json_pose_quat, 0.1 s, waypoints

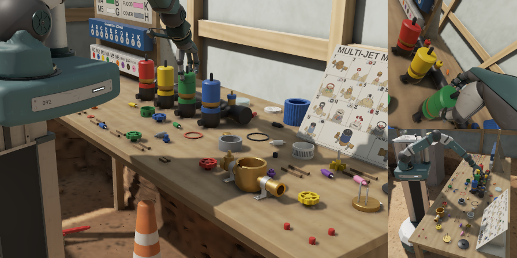R -58 687 142, 0 1 -100, -15 99 1, 49, tips 15 16 124, 24 80 125, 5 80 125. Base. Camera 940 -609 504, -57 76 -32, 80 60 1
{"arm": {"position": [-0.058, 0.687, 0.142], "rotation": [0.001, -0.076, 0.997, 0.003], "gripper": 0.049, "thumb": [0.015, 0.016, 0.124], "index": [0.024, 0.080, 0.125], "middle": [0.005, 0.080, 0.125]}, "base": [0.000, 0.000, 0.000]}

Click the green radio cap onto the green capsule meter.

{"arm": {"position": [-0.058, 0.687, 0.130], "rotation": [0.002, -0.073, 0.997, -0.001], "gripper": 0.035, "thumb": [0.020, 0.065, 0.104], "index": [0.021, 0.053, 0.119], "middle": [0.005, 0.054, 0.117]}, "base": [0.000, 0.000, -0.001]}
